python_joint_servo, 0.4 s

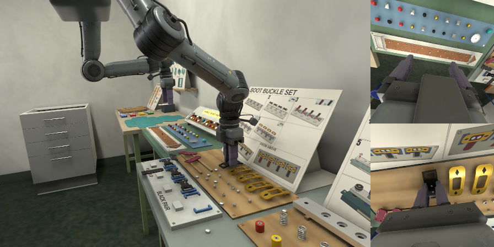R joints 20 25 -41 61 -51 -48 -103, 418 -243 827, 0 0 -100, 5 -100 0, 21. L joints -13 -2 9 113 3 -100 -12, 351 303 1003, 0 0 -100, 0 -100 0, 94. Torso joints 675. Base. Camera 28 -944 1130, 31 93 -20, 94 -33 -7
right.servo_j([0.344, 0.437, -0.715, 1.073, -0.898, -0.843, -1.796])
right.gripper.move(0.021)
left.servo_j([-0.225, -0.028, 0.159, 1.969, 0.049, -1.743, -0.209])
left.gripper.move(0.094)
torso.move(0.675)
base.move(0.000, 0.000, 0.000)

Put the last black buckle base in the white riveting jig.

right.servo_j([0.090, 0.536, -0.457, 1.348, -0.979, -0.934, -1.399])
right.gripper.move(0.012)
left.servo_j([-0.225, -0.028, 0.158, 1.968, 0.050, -1.741, -0.209])
